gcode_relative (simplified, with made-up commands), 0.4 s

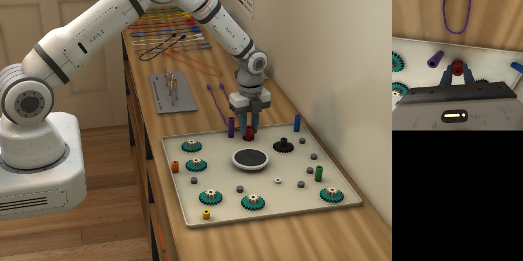R 653 159 36, 1 1 -100, 99 17 1, 25. Base. Camera 180 -1179 837, 20 85 -49, 97 -23 -1

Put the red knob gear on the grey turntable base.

G91 G1 X-0.9 Y2.0 Z19.4 A0.0 B0.0 C0.0 S14.9
